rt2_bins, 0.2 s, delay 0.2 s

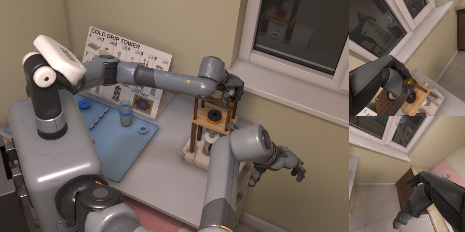R 542 -224 1338, 0 0 -100, 100 0 0, 96, tips 17 -13 122, 29 106 123, 6 107 125, -18 107 121. L 678 208 1161, 0 0 -100, -94 -33 0, 16, tips 17 -30 123, 25 -64 124, 6 -61 124, -13 -42 57. Base. Camera -14 -780 2315, 30 62 -72, 91 -40 3

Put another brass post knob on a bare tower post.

0 128 128 128 128 128 128 0 128 128 128 128 128 128 128 128 128 128 128 128 127 128 127 126 130 52 252 128 128 128 128 128 128 128 128 128 128 128 128 128 128 128
